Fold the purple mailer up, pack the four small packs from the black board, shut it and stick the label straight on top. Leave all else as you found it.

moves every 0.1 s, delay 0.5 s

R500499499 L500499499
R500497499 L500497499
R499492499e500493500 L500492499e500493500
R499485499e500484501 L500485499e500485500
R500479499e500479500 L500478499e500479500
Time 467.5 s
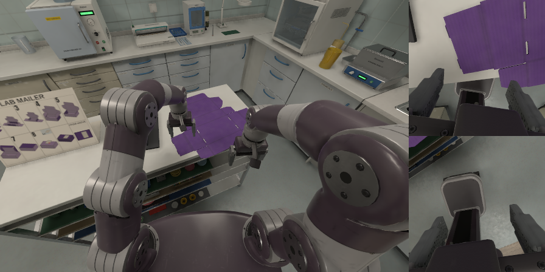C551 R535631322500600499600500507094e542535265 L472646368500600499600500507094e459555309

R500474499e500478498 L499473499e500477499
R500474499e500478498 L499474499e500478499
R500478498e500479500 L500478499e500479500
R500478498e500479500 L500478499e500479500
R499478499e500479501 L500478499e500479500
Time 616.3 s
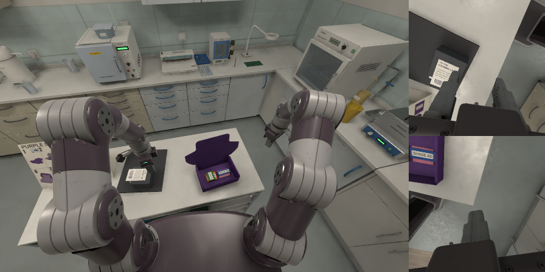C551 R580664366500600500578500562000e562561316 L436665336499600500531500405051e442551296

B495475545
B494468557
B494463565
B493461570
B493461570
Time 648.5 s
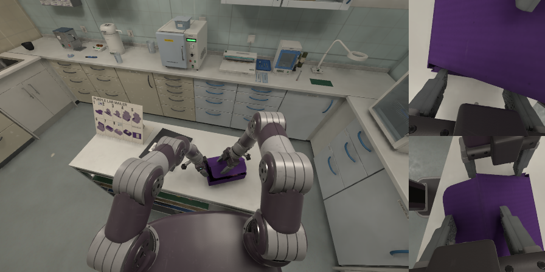C551 R521702354454588490479500598067e546588330 L499722362526596505521499402084e471609323

R498510509500500500503
R499511508
R499511505500500500496
R500508502
R501508498
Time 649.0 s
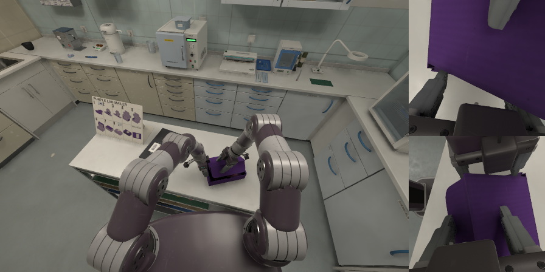C551 R520705358454588490478500598067e545592332 L499722362518598503521499402084e474608324

R501508497
R501506498
hold
hold
hold
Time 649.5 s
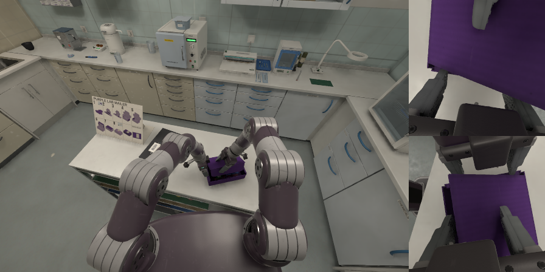C551 R520710360454588489478500597067e545598334 L499722362519598504521499402084e474608324

hold
R500503499
R501505497
R502505493
R503504489
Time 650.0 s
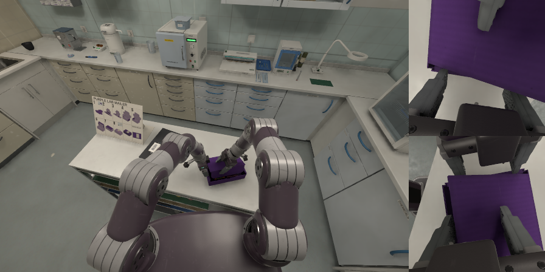C551 R520711359454588490478500598067e546599334 L499722362519598504521499402084e474608324

R504507483
R504510480
R504513480
R503514484
R502512490
R501509495
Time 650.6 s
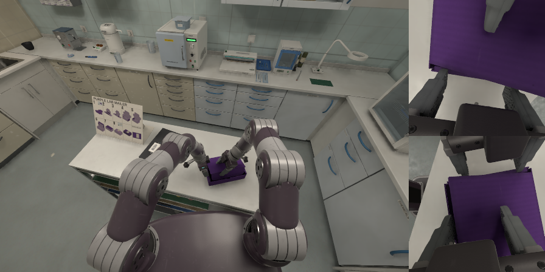C551 R521713356454588491478499598067e546599333 L499722361519598503521499402084e474608324

R501508497
R500507498 L499510497
L499506497
R500501500 L499502497
R500497500 L499496497
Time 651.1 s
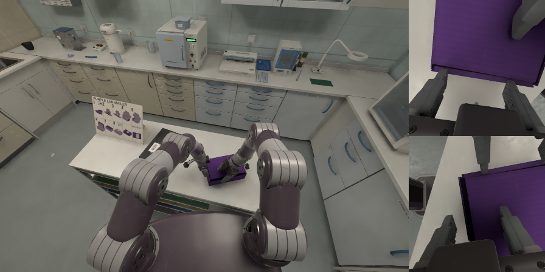C551 R522719349454588490478500598066e547602332 L499722361519598503521499402084e474608324

R500492500 L500491497
R499492499 L500491498
hold
hold
hold
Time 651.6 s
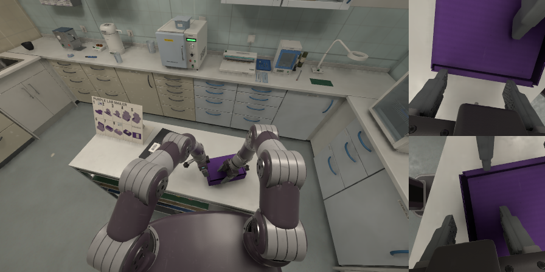C551 R522720347454588490478500598065e547604331 L499722361518598503521499402084e474607323

hold
hold
R500500500 L499500500
R500500500
hold
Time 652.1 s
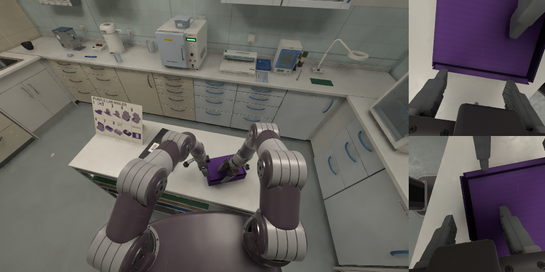C551 R522718347454588489478501598066e547602331 L499720360517598503521500402084e474605322

hold
R510488498501500499460 L504486507501500498460
R524478498501500498460 L510475517503500495460
R536481497501500497460 L517479526505500492460
R541493495500500497464 L523491534506501490460
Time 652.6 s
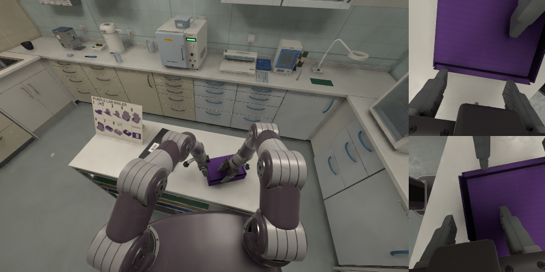C551 R522719348454588489478501598066e547602330 L499720360517598503521500402084e474605322

R534506490500500497500 L525497539506501489461
R520517486 L525499540507500489500
R504529487 L524507535506500491500
R492535490 L523517529504500494500
R492524494 L518529519
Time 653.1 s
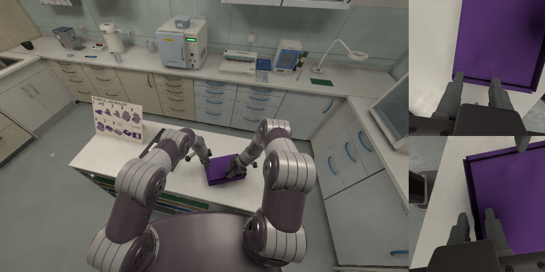C551 R534712347457590491478499598023e553596329 L504713369525596508521503402025e473602323

R496508498 L513535508502500498500
R498500504 L509525497
R497500508500500499500 L505509489
R496500510 L502501487
R496499510 L501499488
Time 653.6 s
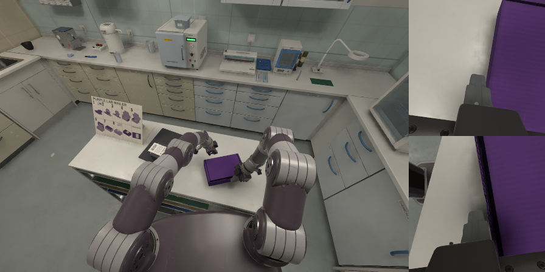C551 R539726341458590490478501598000e558606328 L519720388539591515521507402000e475627326

L500500491
L500500494499500500500
R499499503
hold
hold
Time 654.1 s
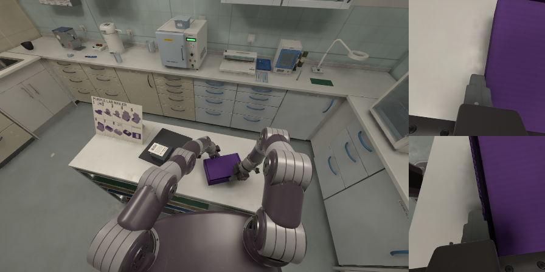C551 R538726345459591490478501598000e557607330 L521726386540590517521509403000e476633325

R503488493 L496493505
R507476485 L492484513
R505465485 L492472511
R503458493501500498500 L493466502
R502455498501501492500 L491464494
R501456500502502487500 L487467489
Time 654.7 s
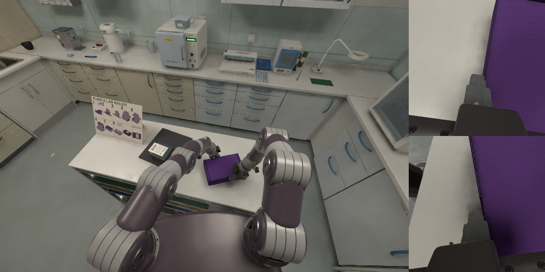C551 R538724345459591490478501598000e557606329 L521725386540590517521508403000e476631324

R502456501503502484500 L481472484
R503455502503502481500 L477476481
R503455502503502480500 L475478479
R502458502503502481500 L477481480
R501474501502502488500 L485488487
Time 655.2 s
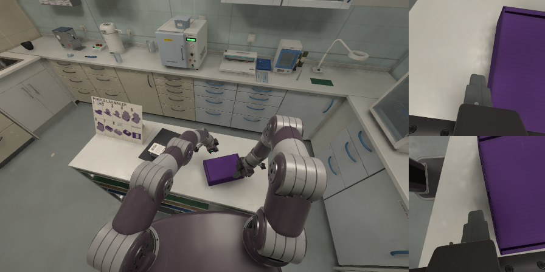C551 R541703342469595494480500598000e554583322 L517709387540590517521509403000e473614326

R501490500
hold
hold
hold
hold
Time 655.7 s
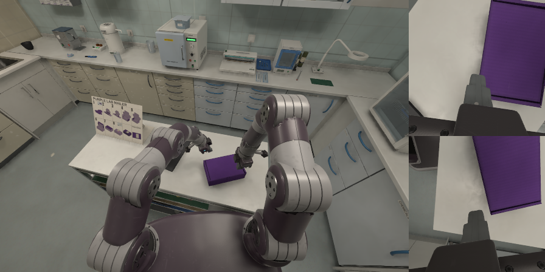C551 R543683344500600500484500599000e543561315 L506698379540590517522509403000e468598322

R498498497 L498498497
R498498497 L498498497
hold
hold
L500499499
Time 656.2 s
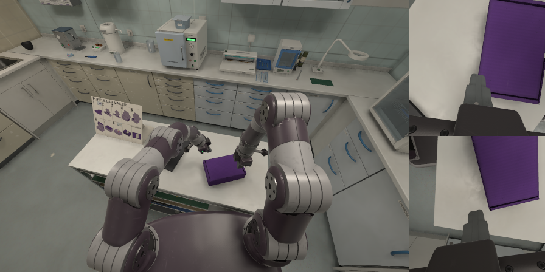C551 R543682344500600500484500599000e542561314 L506698379540590516521508403000e467598321

hold
R500499498
L497500499500499501500
L493501500500497503500
L488502501501494504500
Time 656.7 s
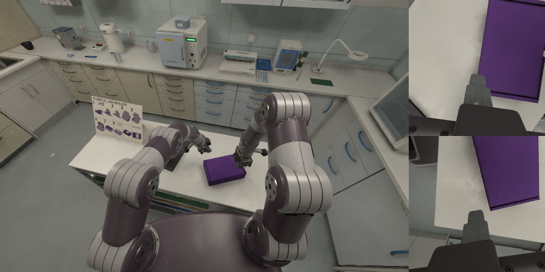C551 R543682344500600500484500599000e543561315 L506698379540590516521508403000e468597321

L485503502501492505500
L481503503502490507500
L479501505503489508500
L478499508505487507500e500495498
L479497509507486506500e500496497
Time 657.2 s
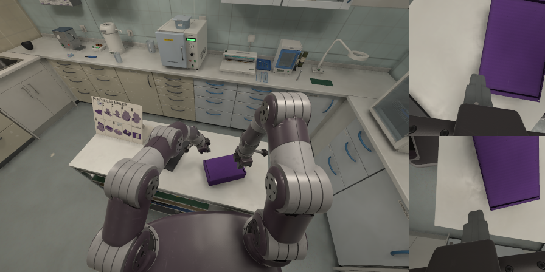C551 R543682344500600500484500599000e543561315 L503699379536592519526510404000e468597321

L481493511510486504500e500493497
Re500499503 L486489513512486501500e501491499
Re500501500 L492488512512487497500e501491499
Re500501498 L500484511512489492500e500491498
R499499499e500501498 L505481510511490487500e498491499
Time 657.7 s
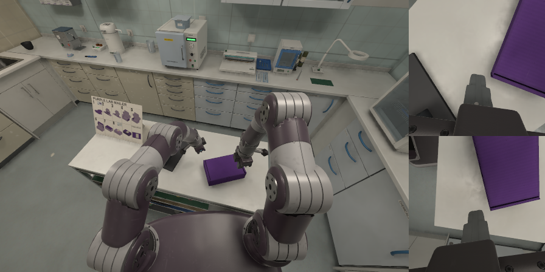C551 R543682343500600500484500599000e543561314 L493699383519593531544520412000e467593321

Re500501498 L509479509509491482500e495491501
Re500501498 L510479509506491478500e492493503
Re500501498 L505479510502490476500e489494505
Re500501498 L501478511498489474500e485494507
Re500501498 L497480509495489473500e483495508
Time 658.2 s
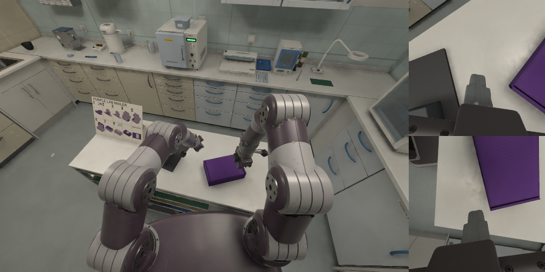C551 R543683344500600500484500599000e543562314 L490693390518582554565531431000e467589319

Re500501498 L495482505492490473500e481496508
L494484500488492474500
L493486495485493475500
L492488491483494477500
L492491487480495480500
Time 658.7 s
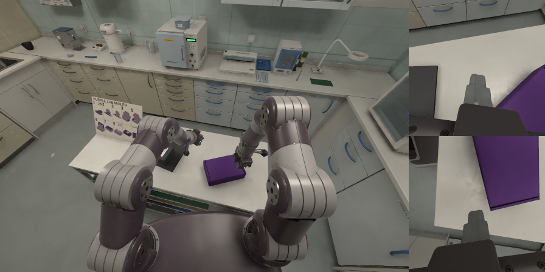C551 R543683344500600500484500599000e543563313 L493682396540568561585498447000e461585322

L491493484479496482500e483500502
L489495482478496485500
L488496480478496488500
L488497480479496490500
L489499481481497492500
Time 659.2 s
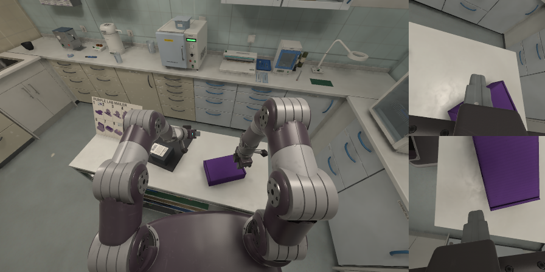C551 R543683344500600500484500599000e543563313 L490676394560562551580452464000e453583325

L490499483483497494500
L490499485485497496500
L492499488488498497500
L494499491492499498500
L497499494495500499500
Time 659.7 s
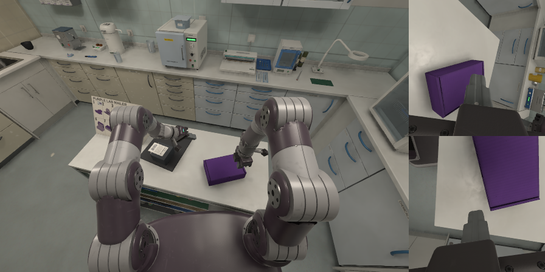C551 R543682344500600500484500599000e543562312 L484672383572563529566425498000e444580325

L499500497498500500500
hold
L500499499
hold
hold
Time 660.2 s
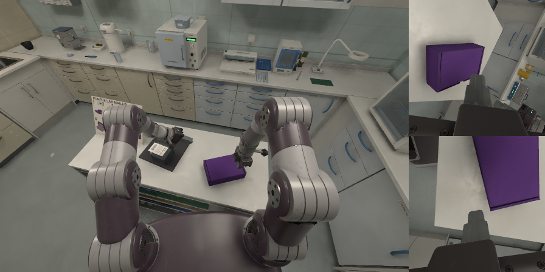C551 R543682344500600500484500599000e543562312 L480672378575564519562423515000e441579325

hold
hold
L501500499
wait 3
B500501500
B500505498
B501512495
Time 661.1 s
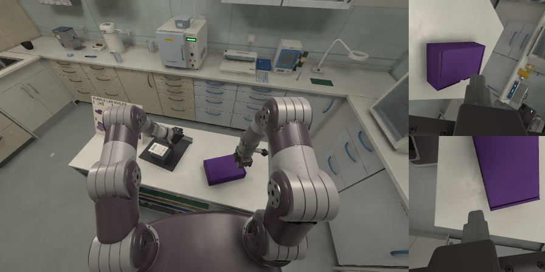C551 R543682344500600500484500599000e543562312 L481672378574564519562423516000e441579325

B502520491
L496499499 B503527488
B503534485
B504540482
B505546479
B505551477
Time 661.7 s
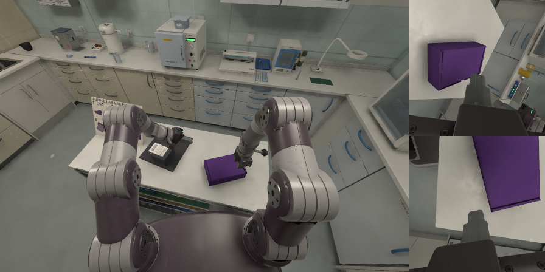C551 R543682344500600500484500599000e542562312 L480672378574564519563424516000e440579325

B505556475
B506560473
B507564471
B507567470
B508569469
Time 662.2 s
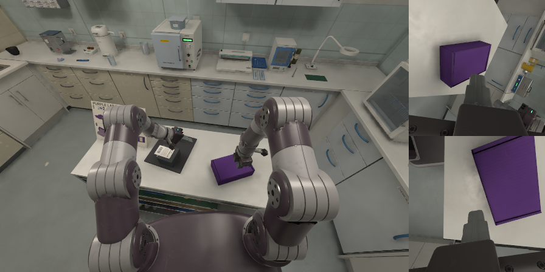C551 R543682344500600500484500599000e542562312 L480672378574564519562423516000e440579326

B508570468
B508571468
B508570468
B508570468
B507569469
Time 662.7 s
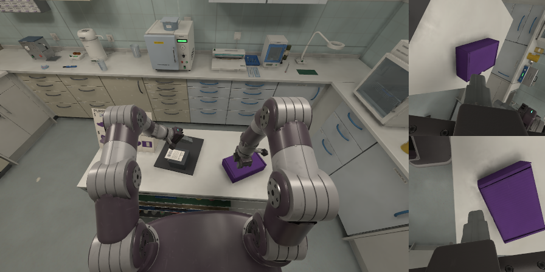C551 R543682344500600500484500599000e543562312 L480672378574564519562423516000e440579326

B507566471
B507562472
B506558473
B505554475
B505549478
